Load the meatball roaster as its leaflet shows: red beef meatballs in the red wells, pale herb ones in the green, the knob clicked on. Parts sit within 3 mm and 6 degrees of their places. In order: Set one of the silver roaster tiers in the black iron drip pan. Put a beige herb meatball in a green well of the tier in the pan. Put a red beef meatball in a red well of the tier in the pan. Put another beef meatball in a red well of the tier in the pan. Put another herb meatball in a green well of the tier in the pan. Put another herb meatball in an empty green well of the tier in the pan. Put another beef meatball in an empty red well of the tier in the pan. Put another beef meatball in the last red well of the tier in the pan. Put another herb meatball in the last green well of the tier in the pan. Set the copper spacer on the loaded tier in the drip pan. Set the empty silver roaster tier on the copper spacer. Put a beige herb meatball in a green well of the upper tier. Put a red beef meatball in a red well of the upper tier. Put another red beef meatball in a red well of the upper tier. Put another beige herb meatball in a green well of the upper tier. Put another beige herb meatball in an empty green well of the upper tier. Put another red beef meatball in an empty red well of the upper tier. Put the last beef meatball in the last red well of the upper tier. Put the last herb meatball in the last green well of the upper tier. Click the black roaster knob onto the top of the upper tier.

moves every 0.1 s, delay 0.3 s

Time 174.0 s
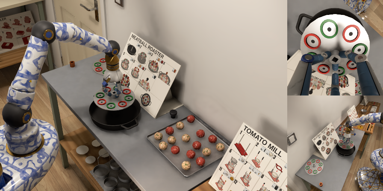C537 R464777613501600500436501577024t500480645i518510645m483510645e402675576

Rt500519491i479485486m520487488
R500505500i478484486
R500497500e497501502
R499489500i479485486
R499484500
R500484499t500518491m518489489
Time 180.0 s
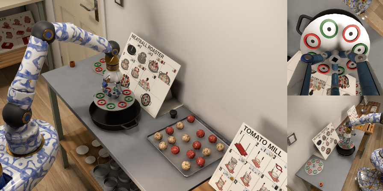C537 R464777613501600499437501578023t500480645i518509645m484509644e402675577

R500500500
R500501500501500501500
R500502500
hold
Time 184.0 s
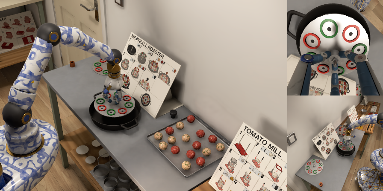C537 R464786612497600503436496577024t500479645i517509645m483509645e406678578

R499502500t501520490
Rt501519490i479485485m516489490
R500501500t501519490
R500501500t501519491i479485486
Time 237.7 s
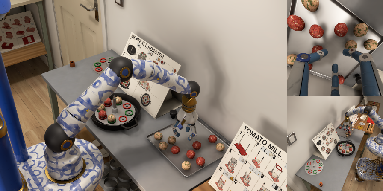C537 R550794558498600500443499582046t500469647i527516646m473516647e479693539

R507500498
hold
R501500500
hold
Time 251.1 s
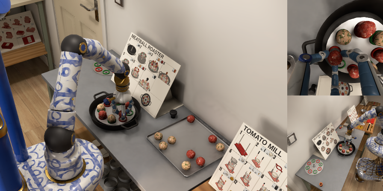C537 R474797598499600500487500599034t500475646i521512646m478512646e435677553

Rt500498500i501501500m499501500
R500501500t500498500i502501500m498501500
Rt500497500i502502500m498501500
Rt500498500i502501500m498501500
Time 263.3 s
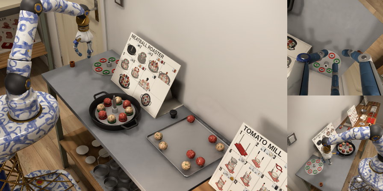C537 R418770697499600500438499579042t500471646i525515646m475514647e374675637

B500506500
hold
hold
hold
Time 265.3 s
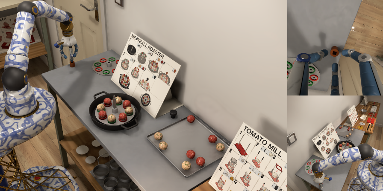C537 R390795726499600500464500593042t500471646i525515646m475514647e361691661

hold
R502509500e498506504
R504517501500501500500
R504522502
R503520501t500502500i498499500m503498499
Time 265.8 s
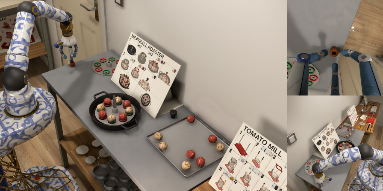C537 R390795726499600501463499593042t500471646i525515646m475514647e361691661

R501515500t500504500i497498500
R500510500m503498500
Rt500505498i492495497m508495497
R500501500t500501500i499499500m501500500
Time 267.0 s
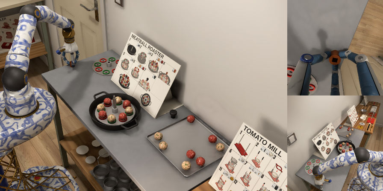C537 R391806727499600500464499593023t500479645i517510644m484509644e362697665

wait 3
R500499500
hold
hold
R501488498
R504477494
R513473480
R522476467
R528480458
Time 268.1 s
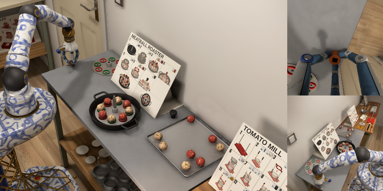C537 R391802726499600501464499593023t500480644i516510644m484509644e362696665

R530483455e510475476
R531485454e509478477
R531487454
R531488453499501500500
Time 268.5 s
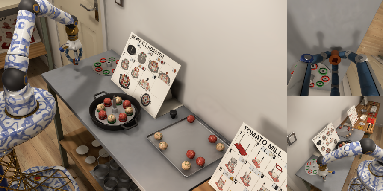C537 R401793712499600501464499593023t500480644i516510644m484509644e365686656

R531487453
R531487454
R531487455
R531488454
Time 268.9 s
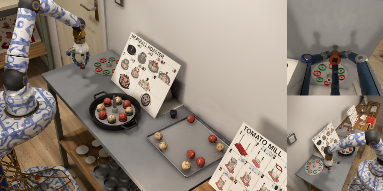C537 R414788693499600501465499594023t500480644i516510644m484509644e370677646

R531488454500501500500e509491481
R530488454
R530487455
R531487454
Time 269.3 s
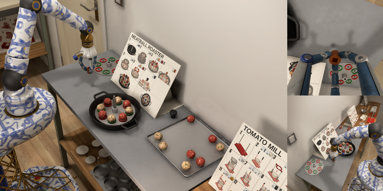C537 R426783676499600501465499594023t500480644i516510644m484509644e375671635

R531487454
R531488454499501500500
R530488454
R530488455
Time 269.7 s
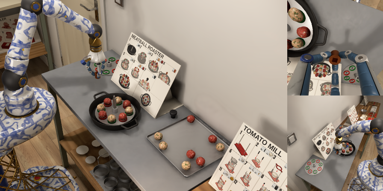C537 R441777655499600501466499594023t500480644i516510644m484509644e380668627

R530487455e513503490
R529488458500501500500e514504492
R526490463e514504492
R521492468e513504493
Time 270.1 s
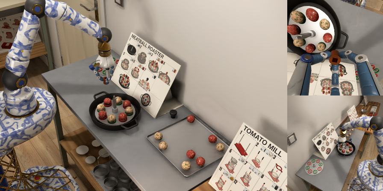C537 R454773635499600501466499594023t500480644i516510644m484509644e385668621

R517493474i471482478
R512494481
R509496487
R504499493
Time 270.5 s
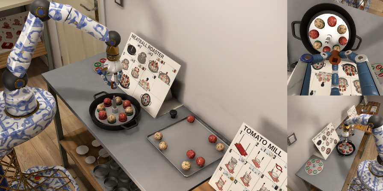C537 R464769620499600501467499594023t500480644i516510644m484509644e392670618

R501502498
R500503500
R500502501
R500501500
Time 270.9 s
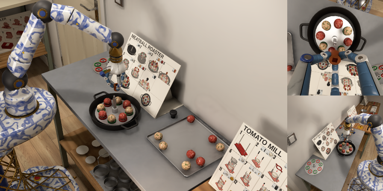C537 R468768616499600501467499594023t500480644i517510644m484509644e394671616

hold
R500500500
hold
hold
hold
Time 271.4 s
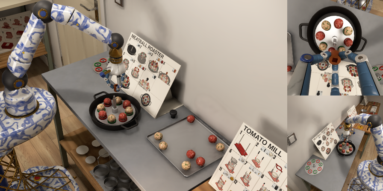C537 R468769616499600500467499594023t500480644i517510644m484509644e395671616

R497502497499501500500
R494505493
R492506492498501500500
R494506493
R496506496499501500500
R497506497
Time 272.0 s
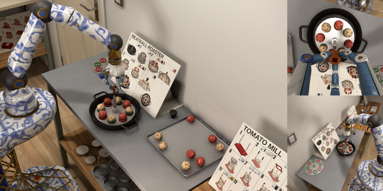C537 R466770614499600499468500595023t500480644i517510644m484509644e394671616

R498508499
R499509500
R500510500
R500510500
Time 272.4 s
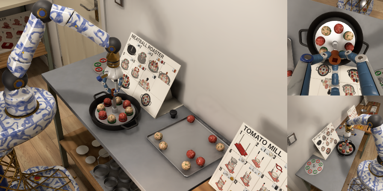C537 R464773612499600498469502595023t500480644i517510644m484509644e394670616

R500510500
R500509500
R500506500
hold
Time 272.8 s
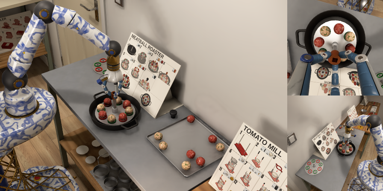C537 R464778612499600498469502595023t500480644i517510644m484509644e396672617

hold
hold
R500510501
R500522501
R501528501t500524486m528485481
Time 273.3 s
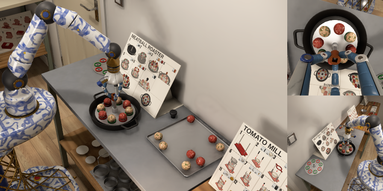C537 R464780612499600498469502595023t500480644i517510644m484509644e397672617

R500527501
R500520501
R500512501t500519490i477486485m521488487
R500505501t500507497i491495496m508496496
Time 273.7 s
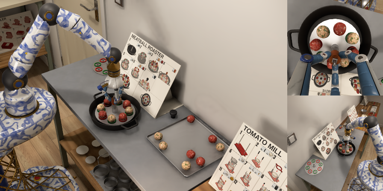C537 R464787612499600498469502595023t500480644i517510644m484509644e401675618

Rt500499500i500500501m499500500
Rt500499500i501501500m499501500
Rt500499500i501501500m499501500
Rt500499500i501501499m498501500
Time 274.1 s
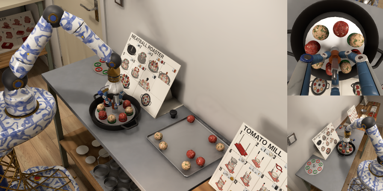C537 R464793612499600498469502595023t500479645i517510644m484509644e403677619

Rt500498500i502501500m498501500
Ri501501500
Rt500499499
Rt500499500i502501500m498502501
Rt500498501i503502501m496502501
Ri504502502m496503502
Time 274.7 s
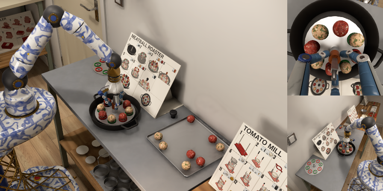C537 R464794612499600498469502595031t500475645i520512645m481511644e403678619

Rt500498501m496502501
Ri502501501m497501501
Rt500499501
R500498500
R500487500e494496502
R501474500
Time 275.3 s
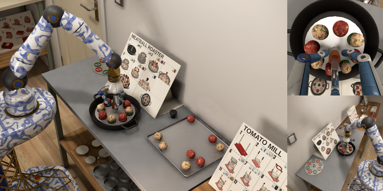C537 R464794612499600498469502595040t500472646i524514647m476514646e403678619

R501459500
R500452503
R497459520
R494473540500501500500
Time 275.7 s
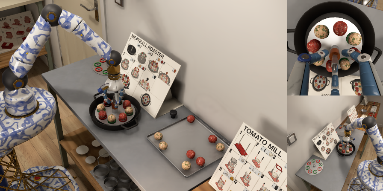C537 R465788612499600498469502595041t500471647i524514647m475514646e401676619

R492487554500503500500
R491496557500504501500e492504523
R492502558500504501500
R492505558500503500500
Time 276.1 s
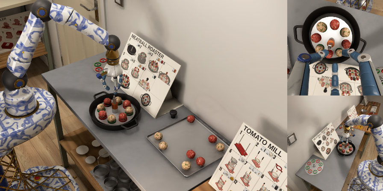C537 R463772621500600498470502595041t500471647i524514647m475514646e392670618

R491506557501503500500
R491506557501503500500
R492506557501503500500
R491506558501503500500
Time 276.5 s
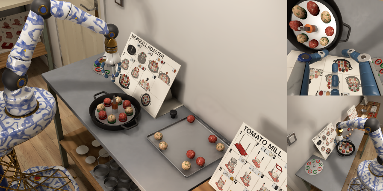C537 R460772642499600498474502597041t500472647i524514647m475514646e389673628

R491506557501503500500e498518527
R492506557501503499500e498521527
R492506557501503499500e500523526
R492505557501503500500e502525525
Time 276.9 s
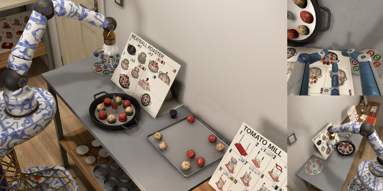C537 R455774669499600498479501598041t500472647i524514647m475514646e389678638

R492506557502503500500e503528525
R492509557502504499500
R492513556501504499500
R493518553501503500500
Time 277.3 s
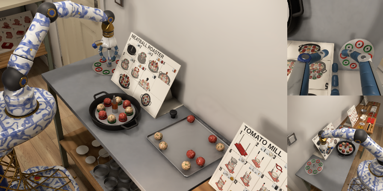C537 R451777694499600498484501599041t500472647i524514647m475514646e389688650

R495525543
R496529532
R499524518
R501515507
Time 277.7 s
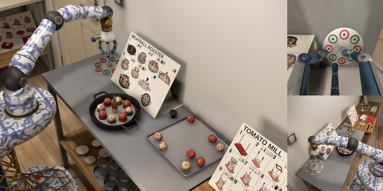C537 R447782717499600499489501599041t500472647i524514647m475514646e392705660

R501507501
hold
R501501500
hold
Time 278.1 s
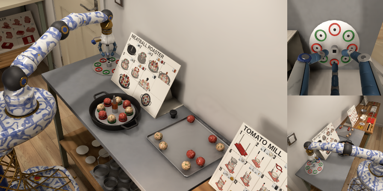C537 R446792727499600500489500599041t500472647i524514647m475514646e395718664

hold
R500499500
R500501500
R501509500
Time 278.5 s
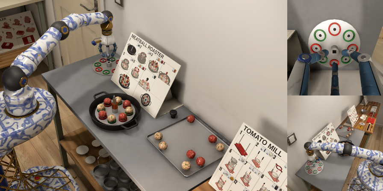C537 R446793727499600500489500599041t500472647i524514647m475514646e395718664

R502519499
R502524499
R502523500t500503500i497498500m502499500
R501517500t500503499i496498499m503499499
R501511500t500510497i487493495m512494496
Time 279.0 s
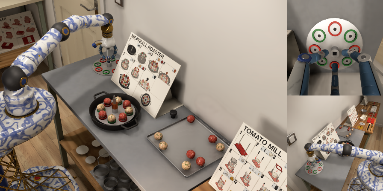C537 R446798726499600500489500599041t500472647i524514647m475514646e396720665

R500505500t500501500i499500500m500501500
Rt500506498i493496497m506496498
Rt500497501i504502502m497502502
Ri503501502m499500502
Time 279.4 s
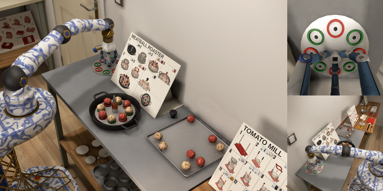C537 R447804727499600500489500599031t500476646i519511645m479512645e397724665

Rt500504499i495497498m504498499
Rt500517493i479488488m520488489
Rt500527486i468481477m531482478
Rt500526486i469482477m530482478
Rt500520490i475486484m524486484
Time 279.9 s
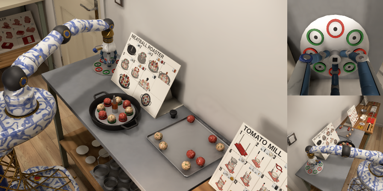C537 R447805727499600500489500599030t500476646i519511646m480511646e397724665

Rt500515493i481489489m518489489
Rt500514493i482490490m517490490
Rt500513494i483490491m516490491
R500497500
R500487500i484490491
R500475499t500512494m515491491
R500460497i484491491m515491492
R499449496t500514493i482490489m517490490
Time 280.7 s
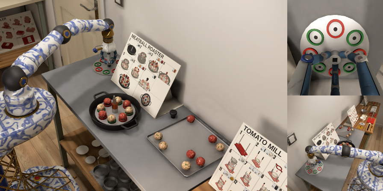C537 R447805727499600500489500599024t500480645i517510645m483510645e397724665

R497443493500501500500t500516492i479488487m519488488
R496444488t500518490i477487485m522487486
R493447481t500519491e484460489
R490451474
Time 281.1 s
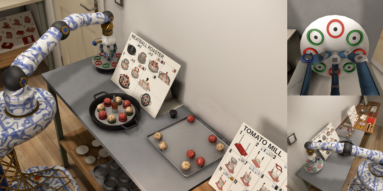C537 R447793726499600500489499599024t500479645i517510645m483510645e396717663

R486460465
R483472456499499500500
R482486449
R482496446t500517491i479487486m521487487
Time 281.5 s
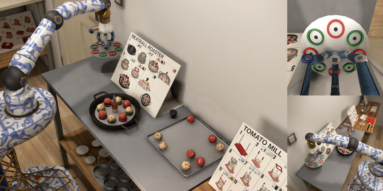C537 R444768719499600501490499599024t500480645i516510645m483510645e389699658

R488501445
R495502443
R501502443
R506502443e496485475
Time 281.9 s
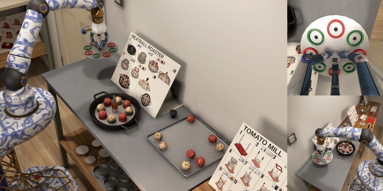C537 R438761699500600501489499599024t500480645i516510645m483510645e379679645

R511502444e499489478
R515502446e503491480
R519502446e507494482
R521502447500499501500e509496485
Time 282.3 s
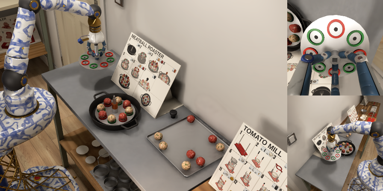C537 R437762678500600501489499599024t500480645i516510645m483510645e375669632

R522502448
R523501449
R523502449
R523503450
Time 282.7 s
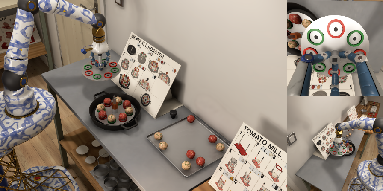C537 R446763652499600501489499599024t500480645i516510645m483510645e378666624

R522504453
R519504458
R516504465
R513505472i479487487m521488487
